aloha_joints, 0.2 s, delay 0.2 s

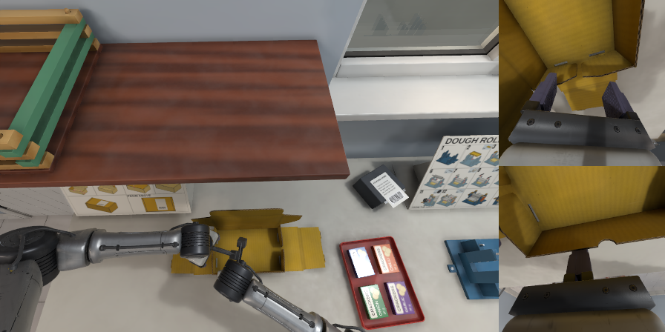R joints 2 6 -59 106 5 -102 59, 230 37 65, -1 0 -100, 2 -100 0, 0. L joints 47 38 -98 113 42 -74 -31, 321 133 75, 2 -1 -100, -90 43 -2, 76. Torso joints 517. Base. Head 0 63. Camera 223 0 846, 45 0 -89, 0 -100 0
[0.820, 0.658, -1.716, 1.973, 0.741, -1.293, -0.534, 0.81, 0.032, 0.098, -1.036, 1.851, 0.084, -1.785, 1.030, 0.00, 0.517, 0.000, 0.000, 0.000, 0.001, 1.099]

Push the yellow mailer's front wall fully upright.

[0.799, 0.627, -1.655, 1.915, 0.883, -1.333, -0.426, 0.81, 0.045, 0.092, -1.026, 1.841, 0.092, -1.786, 1.022, 0.00, 0.516, 0.000, 0.000, 0.000, 0.001, 1.099]
